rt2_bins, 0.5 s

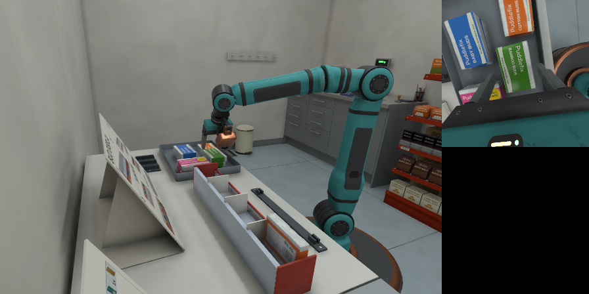R 404 -415 89, -12 -31 -94, -93 36 0, 88. Base. Camera 1144 365 455, -67 -67 -33, -72 70 3

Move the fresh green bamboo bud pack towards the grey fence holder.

0 127 129 112 128 128 128 51 128 128 128
